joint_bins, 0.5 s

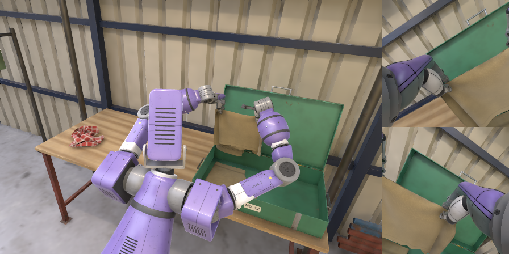R joints 146 49 -71 85 69 -74 38, 667 -242 400, 37 10 -92, 93 -2 37, 2, tips 15 33 124, 21 50 126, 3 50 126, -13 48 122. L joints 150 11 -77 72 59 -79 62, 671 -45 400, 37 -11 -92, -93 2 -37, 2, tips 16 -33 124, 21 -50 126, 3 -50 126, -13 -49 122. Torso joints 263. Base. Camera -498 -365 947, 81 34 -48, 41 -91 4

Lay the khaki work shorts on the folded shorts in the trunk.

121 136 132 117 131 137 111 0 128 128 128 128 128 128 128 128 128 128 128 128 125 105 127 102 122 135 125 0 128 128 128 128 128 128 128 128 128 128 128 128 128 128 128 128
